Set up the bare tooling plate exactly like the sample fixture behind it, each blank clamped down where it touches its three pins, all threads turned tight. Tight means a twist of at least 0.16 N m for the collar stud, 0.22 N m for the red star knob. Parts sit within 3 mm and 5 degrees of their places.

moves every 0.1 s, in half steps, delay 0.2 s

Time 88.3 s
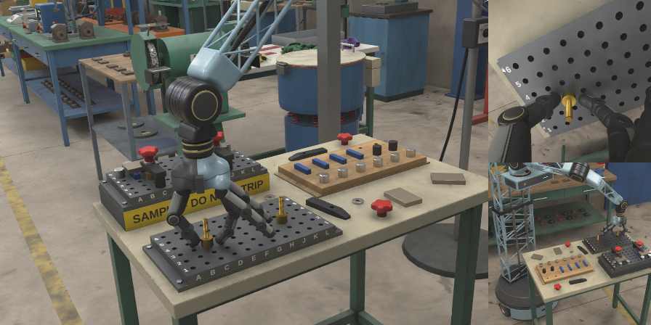C521 R472632495500600500599500510030t500472676i530624657m500526678r470624657e548488538

R500500498
hold
Rt500502500m500497500
Rt500504500m500495500
hold
Rt500504500m500495500
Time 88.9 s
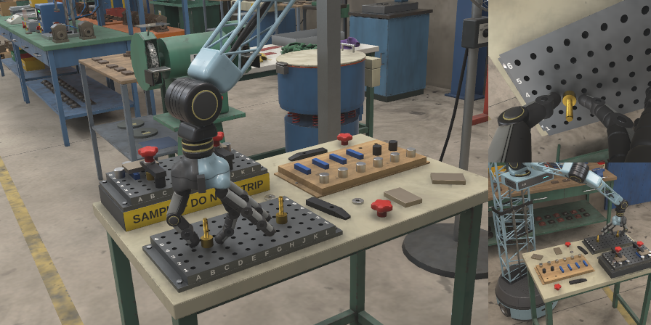C521 R472632495500600500599500512030t500473676i530624657m500525678r470624657e549489540

Rt500504500m500495500
Rt500503499m500494498
Rt500515494i500495504m500476489r500495504
Rt500526488i500493506m500461478r500493506
R500500500500518500500t500530485i500493506m500456474r500493506e494486487
R500500500500556500500t500530486i500492506r500492506
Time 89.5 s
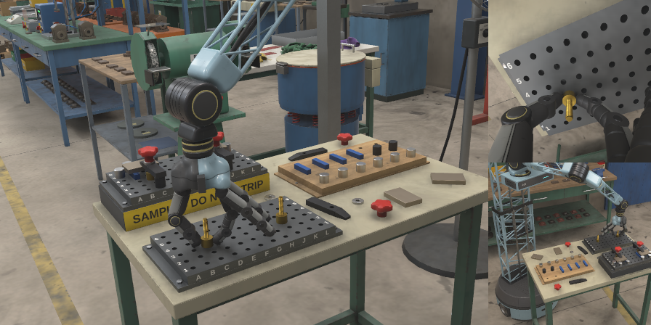C521 R472632495500600500599500512019t500477675i530622659m500519677r470622659e549489540

R500498500500588500500i500492506r500492506
R500496500500598500500i500492506r500492506
R500498500500598500500i500492505r500492505e472434404
R500496500502596500500i500492505r500492505
R500496500502604500500i500492505r500492505
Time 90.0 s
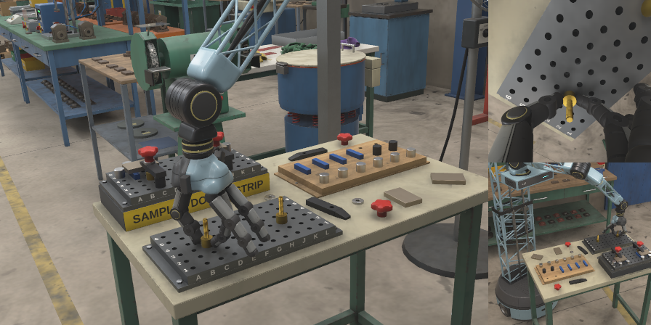C521 R472633495500600499588499452017t500478675i530611668m500519677r470611668e547485535

R500496500502604500500i500492505r500492505
R500496502500598500500
R500496502500600500500
R500496500500602500500
R500496500500604500500
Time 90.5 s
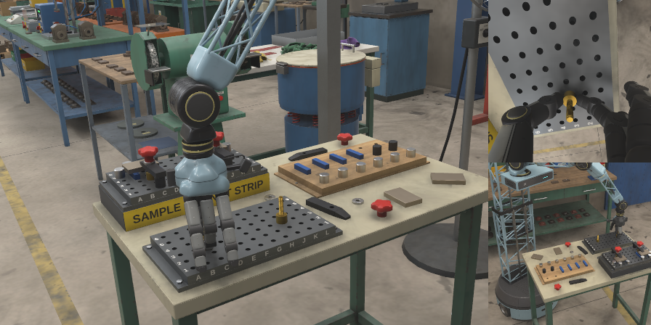C521 R472633495500600500526500404017t500479675i530601674m500519677r470601674e543475517

R500496500502604500500
R500496500502606500500
R500496500500608500500
R500496500500610500500
R500496500500610500500
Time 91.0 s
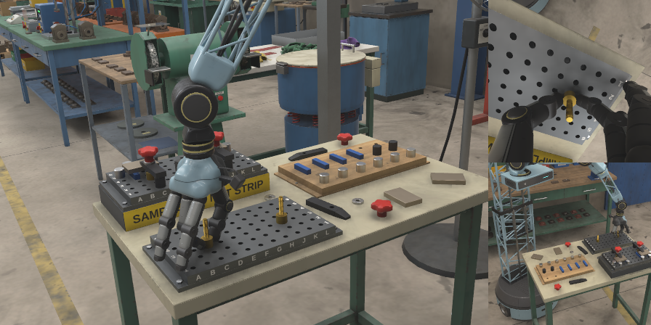C521 R472633495500600500429500429017t500478675i530599675m500519677r470599675e541471506

R500496500500610500500
R500496500500610500500
R500496500500610500500
R500496500500610500500
R500496500500608500500
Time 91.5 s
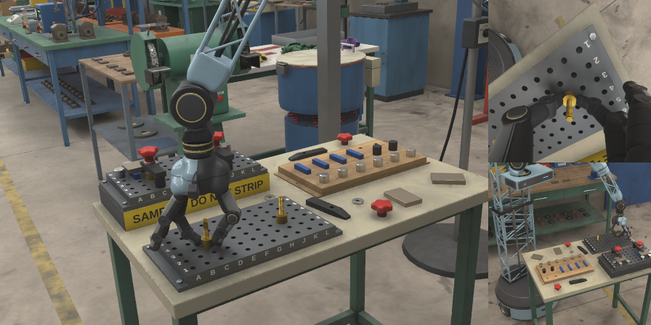C521 R472633495500600500402500522017t500478675i530599675m500519677r470599675e540471494

R500496500500606500500
R500496500500606500500
R500496500500606500500
R500496500500604500500
R500496500500602500500
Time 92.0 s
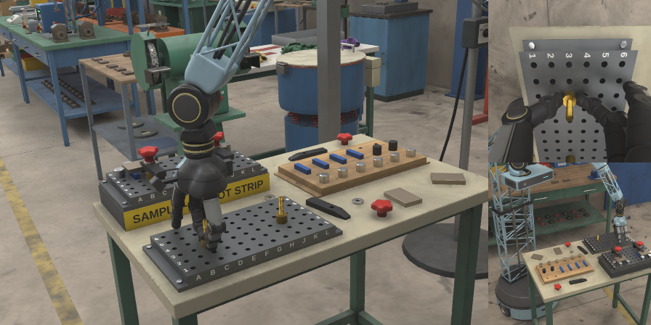C521 R472633496500600500464500593017t500478675i530599675m500519677r470599675e541472482

R500496500500602500500
R500496500500600500500
R500496500500596500500
R500496500500594500500
R500496500500596500500e508518455
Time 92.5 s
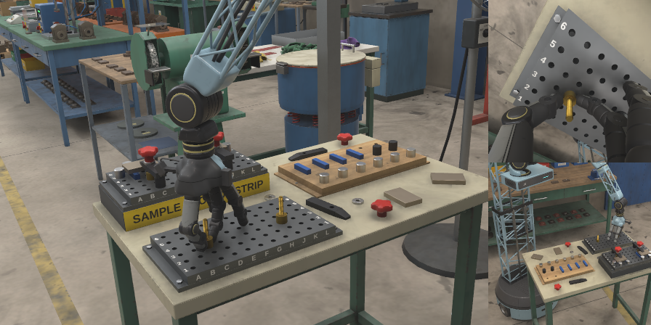C521 R472633495500600500553500585017t500478675i530599675m500519677r470599675e541475471

R500498500500596500500e509530445
R502498500500598500500e516546425
R500498500500594500500
R501498496500562500500e516546441
R500498498
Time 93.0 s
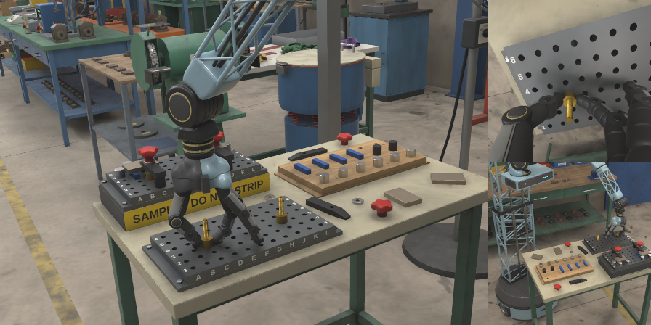C521 R472633496500600500599500514017t500479675i530599675m500519677r470599675e544482458

hold
hold
Rt500522490m500465483
R500498498500502500500t500508497m500487496
Rt500499500m500500501
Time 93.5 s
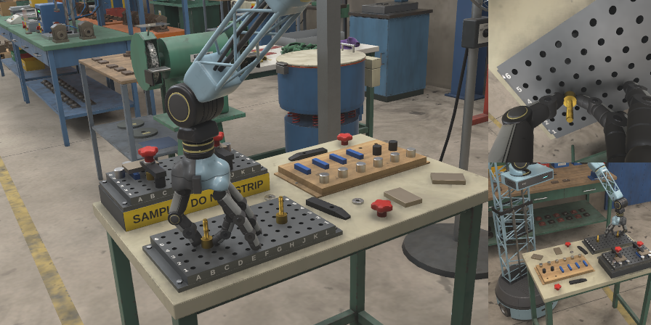C521 R472633496500600500600500496017t500479675i530599675m500520677r470599675e546488450

Rm500500499
Rt500499500m500500499
Rt500499500
Rt500497500m500501499
Rt500493500i500508495m500504500r500508495
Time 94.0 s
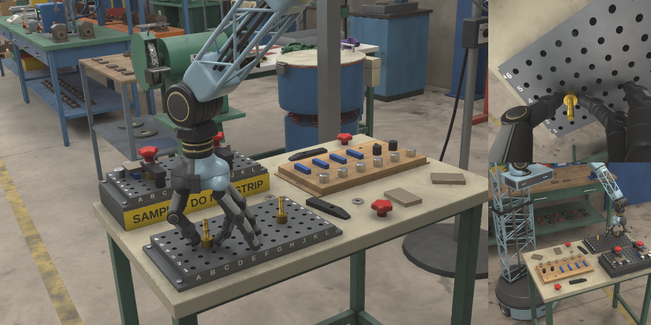C521 R472633496500600500600500495023t500477675i530599675m500523678r470599675e546488450

R502500500i500514491m500505500r500514491
Ri500515490r500515490
R502498500i500516489m500502500r500516489
R502492500t500499500i500513490r500513490
R502482502t500500501i500509492r500509492
R505460507i500504496r500504496
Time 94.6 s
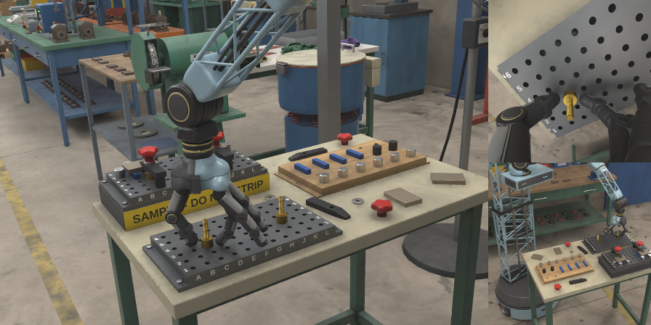C521 R472633495500600500600500495034t500471675i530615665m500528678r470615665e546487450

R512436514i500503497r500505496
R527414528i500503497r500505496e509426489
R545412544500502498500r500505496
R566436567500504498500i500503497
R582464587500504498500i500503497
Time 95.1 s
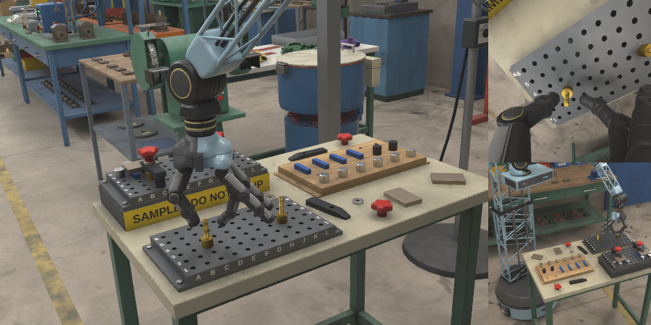C521 R475620498499600500600501495034t500470676i530619662m500528678r470623659e547476449

R592486598500506498500i500503497e494454546
R592492598e493460552
R595496597500504498500i500505496e493466556
R593498596500504498500e492472562
R595504597500506498500e491478567
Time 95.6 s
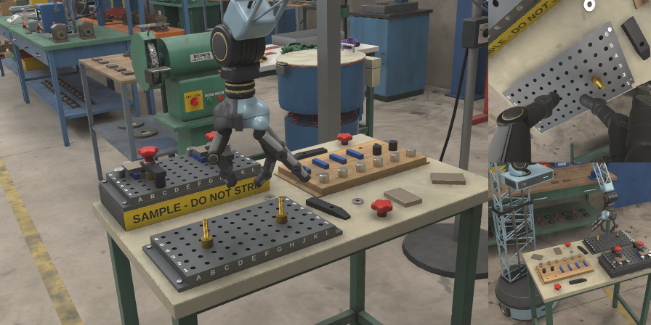C521 R493611517500600500600500491034t500470676i530616664m500528678r470625657e547460457

R593506596500506500500i500505496e491482573
R595506597i500505496e492486578
R595506597500504498500
R593508596500506498500
R593508596500506498500i500502498e497498588
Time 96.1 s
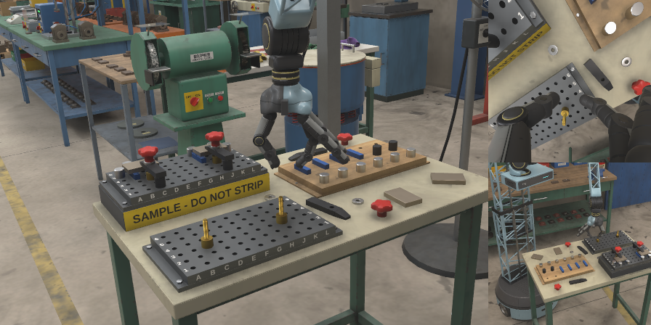C521 R519612545499600500599501488034t500470676i530622659m500528678r470625657e545453476

R595510597e499504589
R595510595500504500500e502506593
R593512595500506500500e506510598
R595512597e508514594
R593512596502504498500e510520592
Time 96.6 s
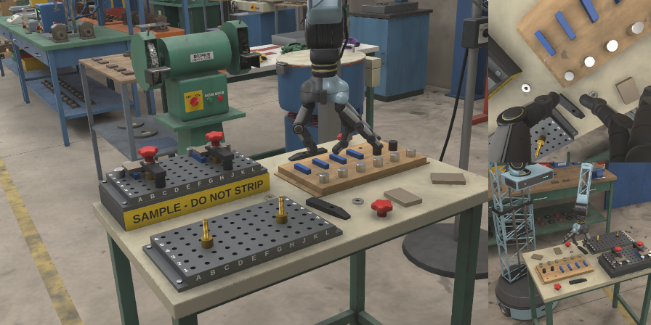C521 R541614567500600500599500484034t500470676i530623659m500528678r470625657e545453501

R593512595502506500500e514518593
R593512595500506500500e520524599
R595514595e524530600
R593516596500504500500e528530598
R593518595e530534595
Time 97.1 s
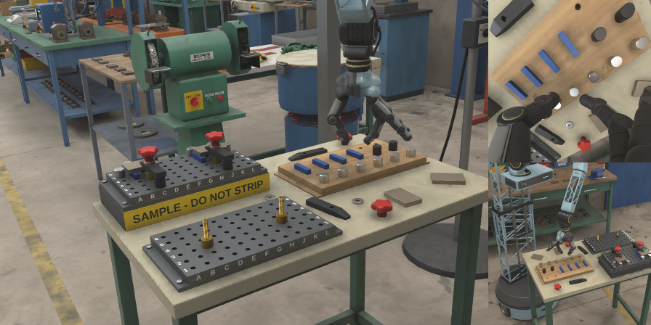C521 R567617594500600500598500479034t500470676i530623659m500528678r470625657e548458526

R589520592502506500500e536536595
R584520587e537536587
R568522567500504500500e530534566
R545520544e520530545
R521512523e511518524
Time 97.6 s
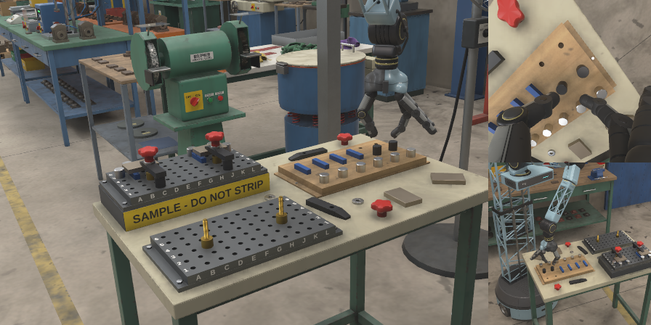C521 R591622619500600500597500476034t500470676i530623659m500528678r470625657e557466551

R509504509e505504509
R504502502e502500502
Re500498500
hold
hold
